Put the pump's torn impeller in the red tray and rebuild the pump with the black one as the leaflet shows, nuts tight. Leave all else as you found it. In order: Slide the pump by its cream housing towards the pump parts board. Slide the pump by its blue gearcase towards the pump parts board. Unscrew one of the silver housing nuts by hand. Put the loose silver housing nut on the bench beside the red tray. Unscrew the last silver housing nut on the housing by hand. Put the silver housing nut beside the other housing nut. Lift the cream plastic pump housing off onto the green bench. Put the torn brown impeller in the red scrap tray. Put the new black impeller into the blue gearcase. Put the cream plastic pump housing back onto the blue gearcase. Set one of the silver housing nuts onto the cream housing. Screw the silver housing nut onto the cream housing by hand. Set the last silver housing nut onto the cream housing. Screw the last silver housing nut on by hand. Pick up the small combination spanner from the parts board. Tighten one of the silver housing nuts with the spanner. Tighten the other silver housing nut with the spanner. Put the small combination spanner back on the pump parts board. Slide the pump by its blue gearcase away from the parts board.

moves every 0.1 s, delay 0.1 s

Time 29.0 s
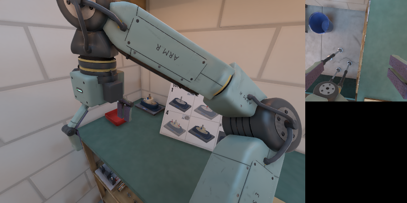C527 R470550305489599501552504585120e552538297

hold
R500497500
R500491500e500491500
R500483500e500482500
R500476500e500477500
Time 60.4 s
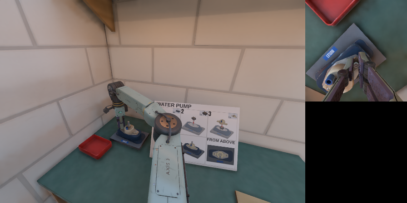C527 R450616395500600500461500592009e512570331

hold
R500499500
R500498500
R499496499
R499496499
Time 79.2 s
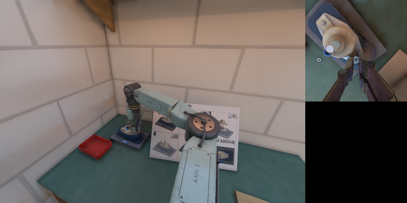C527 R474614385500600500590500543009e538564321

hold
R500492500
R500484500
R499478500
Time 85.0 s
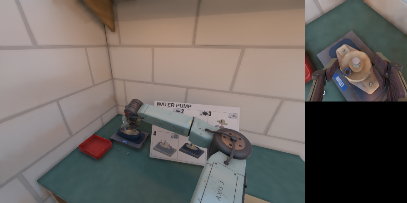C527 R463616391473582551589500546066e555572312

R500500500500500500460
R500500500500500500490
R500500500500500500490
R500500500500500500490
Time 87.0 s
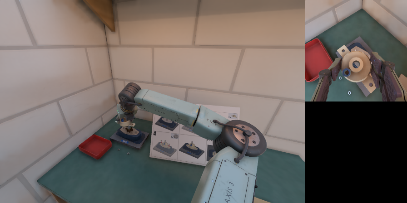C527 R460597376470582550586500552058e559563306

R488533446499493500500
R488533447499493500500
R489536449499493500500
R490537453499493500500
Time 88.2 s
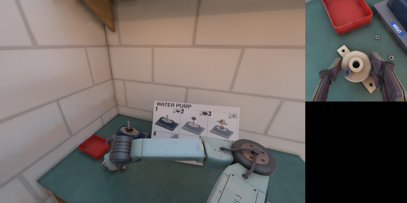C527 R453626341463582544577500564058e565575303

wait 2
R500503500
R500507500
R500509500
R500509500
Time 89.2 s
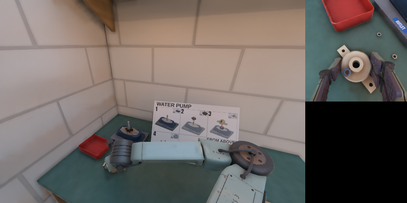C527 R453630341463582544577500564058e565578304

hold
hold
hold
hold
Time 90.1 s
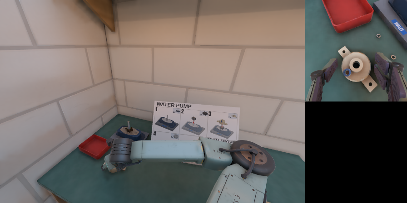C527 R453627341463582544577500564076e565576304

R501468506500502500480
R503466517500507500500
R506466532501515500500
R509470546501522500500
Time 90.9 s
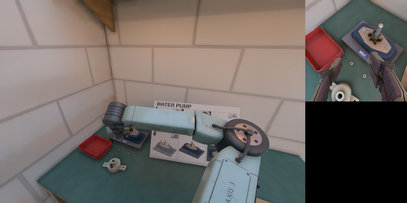C527 R457602366483581556596501529056e555559308

R511486552503526500500e468502523
R509494542502521499500e472502519
R506499527501514499500
hold
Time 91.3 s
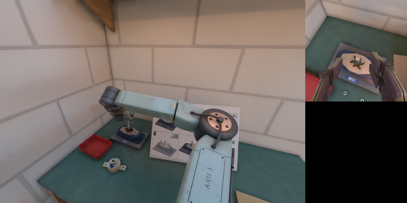C527 R462596389506580560599500490056e540557318

R501501503
R500501500501500500500
hold
hold
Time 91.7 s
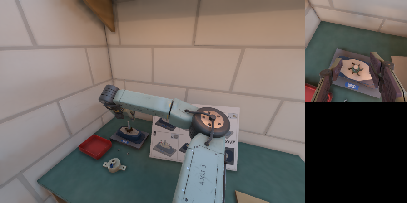C527 R462597391508580560599500486056e540557318

hold
R501509500
R501518500
R501527500
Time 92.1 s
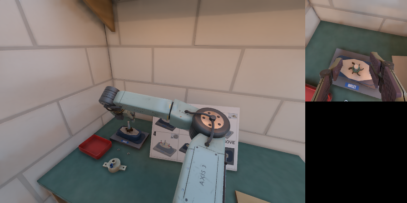C527 R463600391508580560599500486056e540559318

R500530500
R500529500
R500525500
R500518500
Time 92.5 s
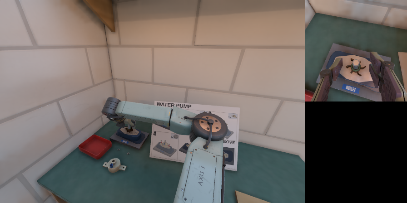C527 R463611391508580560599500486056e541563319

R500514500
R500508500
hold
hold
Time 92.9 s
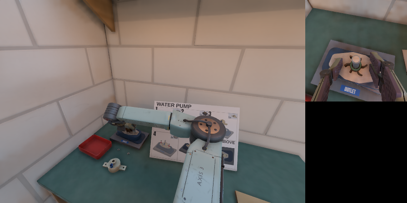C527 R463616391508580560599500487056e541566320

R500499500500500500460
R500500500500500500460
R500500500500500500460
R500500500500500500460
R500500500500500500490
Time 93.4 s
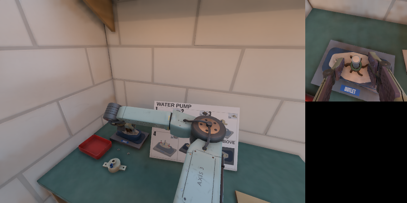C527 R463616391508580560599500487047e541566320

R500500500500500500490
R500500500500500500490
R500500500500500500490
R500500500500500500490
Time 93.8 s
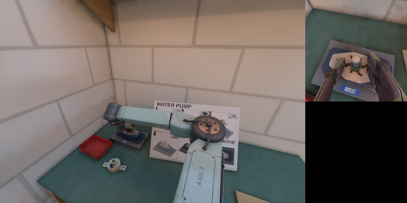C527 R463616391508580560599500487046e541566320

hold
hold
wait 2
R500490500
R500481500
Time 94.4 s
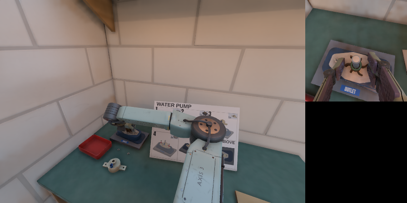C527 R463615391508580560599500487047e541565320

R500475500
R500475500
R500474500
R500474500
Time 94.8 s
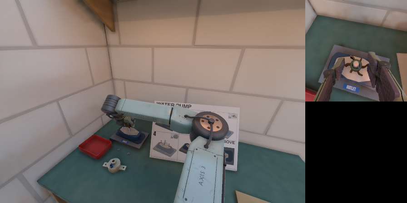C527 R463604391508580560599500487047e541560319

R500474500
R499475499
R491479496500498500500
R480487491500496500500
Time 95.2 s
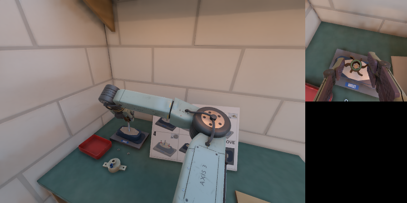C527 R461594390507580560599500488047e539556318

R464503484500492500500
R452519478500489500500
R446530475500488500500
R445533475500487500500
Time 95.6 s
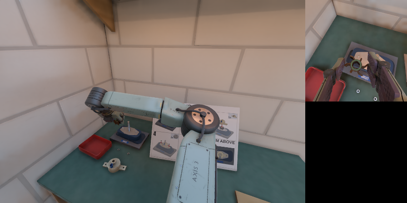C527 R446598383501580561600500499047e534556321

R445535474500487500500
R448533475500488500500
R457527479500490501500
R467520485500492501500
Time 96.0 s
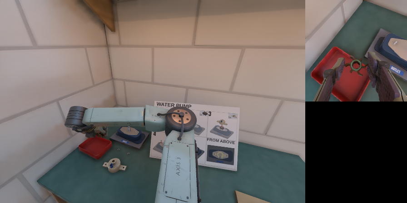C527 R422613372490579560598499518047e519563328

R483511492
R494503497
hold
hold
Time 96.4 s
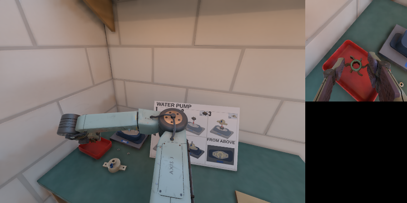C527 R418616369487579559598500521047e516564329

R500506499
R500513499
R500523499
R500528500
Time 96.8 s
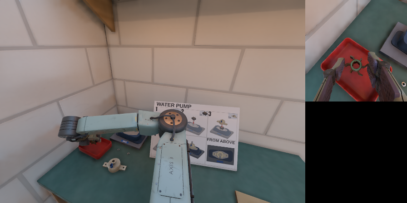C527 R418621369487579559598500521047e516567329

R500526500
R501518500
R501509500
R500503500
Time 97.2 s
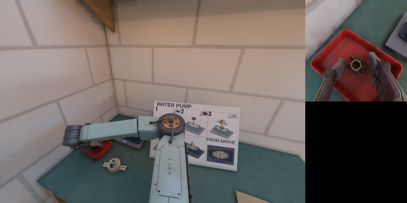C527 R418629369487579559598500521047e516571330

hold
hold
R500500500500500500513
hold
hold
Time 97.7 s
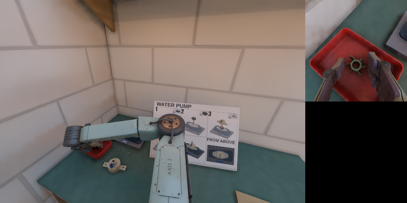C527 R418629369487579559598500521048e516571330

hold
R500498500
R500490500
R500481500
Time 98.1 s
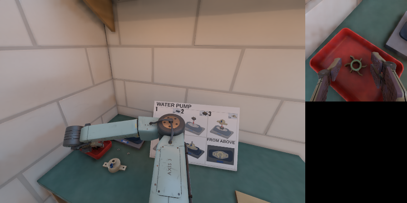C527 R418629369487579559598500521060e516571330

R500475500
R502474500500500500503
R510474496500504500503
R522475491499509500500
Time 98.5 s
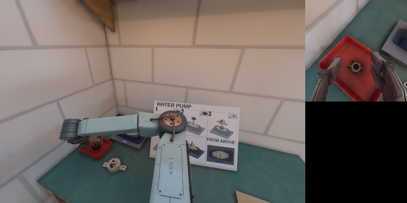C527 R418620369487579559598500521061e516566329

R538482484499515500500
R552491479500521499500
R558498476500524499500
R561501475499525500500
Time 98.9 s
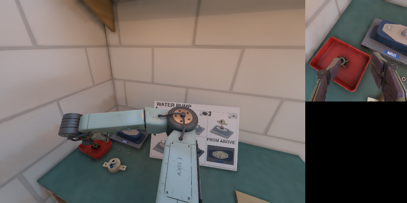C527 R435612362501580561600500497063e526559325

R561502475499525500500
R561503474499525499500
R561503474499526499500
R562502474499526499500
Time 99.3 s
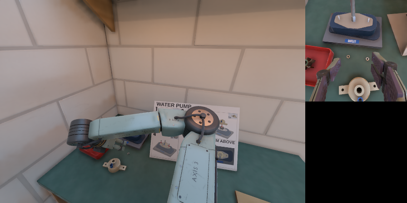C527 R461612351522580556593501463063e539557318

R560502475499525499500e530490477
R562502474499526499500e531479469
R561502473499526500500e532482466
R561502473499526500500e534492466
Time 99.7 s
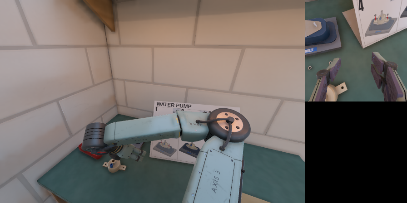C527 R483613342537580546577501437063e549553310

R561502473499525500500e535500464
R561502474499525500500e535502461
R561502473499525499500e534503458
R561502473499525500500e529492448
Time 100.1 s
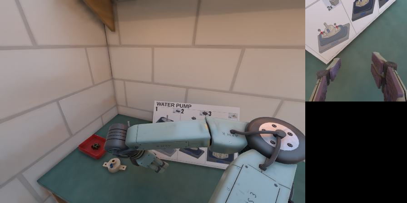C527 R508614332550581530550501414063e564552294

R559502474500525500500e523484443
R560502473500526500500
R559502473499525500500e522507447
R559502474499524500500e520515449
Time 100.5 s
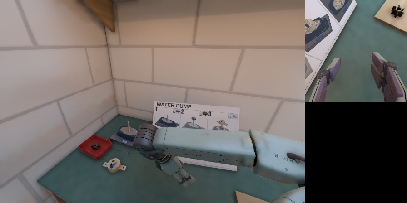C527 R533615321557581510516501401063e576549272

R559502473500525500500e513508448
R558501474500525499500e507499449
R558501474500524499500e502499453
R560502474500525500500
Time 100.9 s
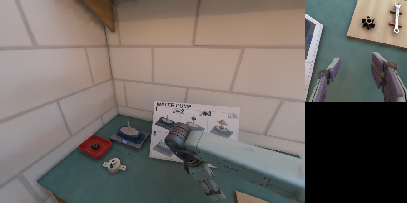C527 R561615308556582487477500403063e582552244

R558502474500524500500
R556501475500523500500
R544501480500518499500
R533501486500514499500
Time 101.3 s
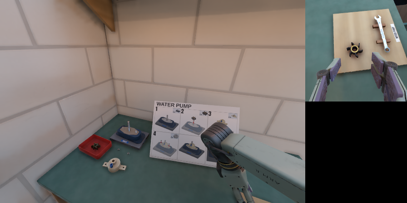C527 R584616298548582469446500416063e582553231

R518501493
R506500498500502500500
R500500500
hold
